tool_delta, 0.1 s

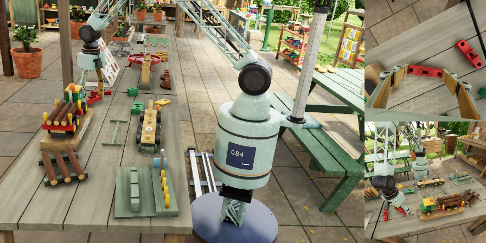R -432 627 1683, 0 100 0, 51 0 86, 115. Base. Camera 667, 3 40 92, 100 -7 0

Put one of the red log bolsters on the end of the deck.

R500500455500500500490 B500500500
